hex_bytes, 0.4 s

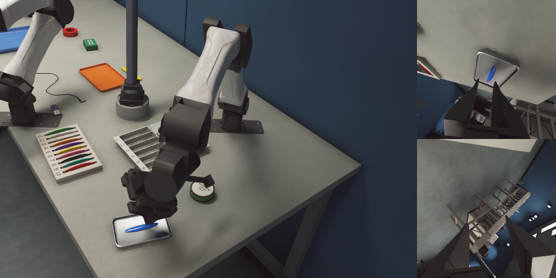R -453 519 650, 12 55 -83, 75 -60 -29, 75. L -67 614 521, -55 84 -2, 36 21 -91, 31. Camera 1456, 6 61 79, 100 -10 0

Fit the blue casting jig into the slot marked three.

7FF7FF80080080080000080680E8917EF84481697B
